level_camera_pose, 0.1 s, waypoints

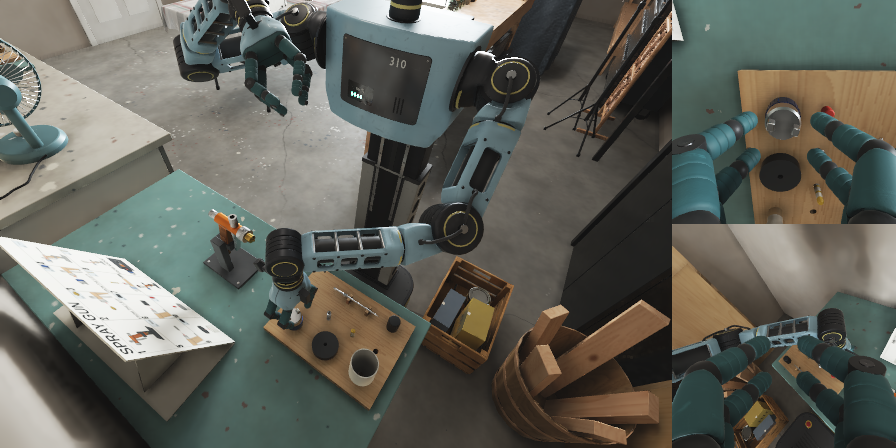R -68 258 497, 41 52 -75, -89 40 -20, 22, tips 19 -19 131, 19 19 131, -19 19 131, -19 -19 131. L -70 675 326, 0 100 1, 58 -1 82, 44, tips 18 30 131, 19 -30 131, -19 -30 131, -19 30 131. Base. Camera 1559, 3 75 66, 100 -4 0
R483565374541552425411540480022t500500500i500500500m500500500r500500500 L482669332500600501558499582044t500500500i500500500m500500500r500500500 B500500500

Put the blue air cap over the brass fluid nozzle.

Rt500501499 L482672332499600501557500582045i500499500 B501500500
